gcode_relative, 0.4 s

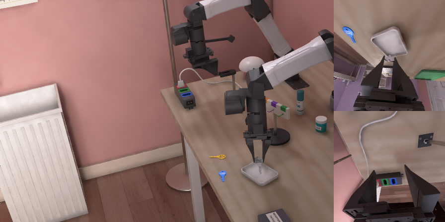R 399 -298 127, -4 -3 -100, -5 100 -3, 75. L 441 238 58, 17 45 -88, -94 34 -1, 24. Camera 909 1376 964, -15 -85 -50, -96 25 -13

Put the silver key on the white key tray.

T2 G91 G1 X0.6 Y-1.0 Z-21.9 A0.4 B0.6 C0.8 S22.9
